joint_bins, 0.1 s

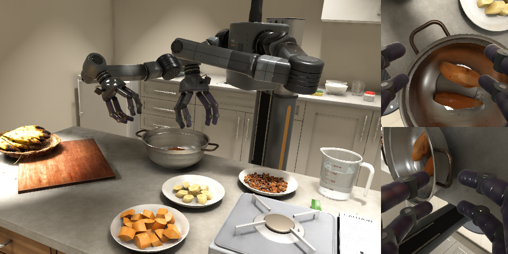R joints 63 4 -45 38 -96 105 -106, 647 90 159, -48 52 -71, 50 -50 -71, 34, tips 22 -27 176, 22 26 176, -22 26 176, -22 -26 176. L joints 59 70 -59 123 -110 115 60, 438 309 182, -5 36 -93, 97 24 4, 96, tips 22 58 176, 22 -57 176, -22 -58 176, -22 57 176. Torso joints 648. Camera 886 1346 516, -36 -89 -30, -93 36 5

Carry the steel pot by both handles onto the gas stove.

128 127 128 126 128 128 127 57 128 128 128 128 128 128 128 128 128 128 128 128 126 132 130 127 133 127 139 163 128 128 128 128 128 128 128 128 128 128 128 128 128
